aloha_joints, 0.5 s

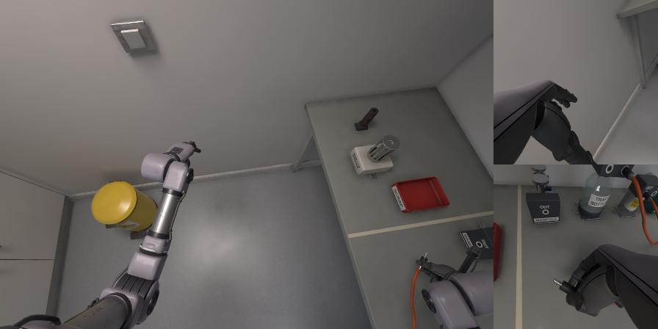R joints -30 53 118 25 -79 140, 332 -495 95, 36 30 -88, -25 -88 -40, 8, tips 14 35 124, 22 59 125, 5 57 125, -12 43 55, -28 40 51. L joints 2 5 98 4 -62 1, 494 297 44, 0 0 -100, -100 0 0, 96, tips 15 12 123, 26 -105 124, 5 -106 125, -16 -106 122, -40 -102 103. Torso joints 538. Base. Camera 217 14 827, 38 9 -92, 24 -97 0
[0.027, 0.080, 1.707, 0.074, -1.088, 0.012, 1.00, 0.015, 0.012, 0.123, 0.026, -0.105, 0.124, 0.005, -0.106, 0.125, -0.016, -0.106, 0.122, -0.040, -0.102, 0.103, -0.520, 0.922, 2.062, 0.445, -1.372, 2.440, 0.09, 0.014, 0.035, 0.124, 0.022, 0.059, 0.125, 0.005, 0.057, 0.125, -0.012, 0.043, 0.055, -0.028, 0.040, 0.051, 0.538, 0.000, 0.000, 0.000]

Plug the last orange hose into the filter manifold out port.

[0.027, 0.080, 1.708, 0.074, -1.088, 0.013, 1.00, 0.015, 0.012, 0.123, 0.026, -0.105, 0.124, 0.005, -0.106, 0.125, -0.016, -0.106, 0.122, -0.040, -0.102, 0.103, -0.411, 0.996, 1.868, 0.702, -1.273, 2.631, 0.00, 0.019, 0.064, 0.111, 0.021, 0.042, 0.119, 0.005, 0.044, 0.118, -0.012, 0.042, 0.056, -0.027, 0.040, 0.051, 0.538, 0.000, 0.000, 0.000]
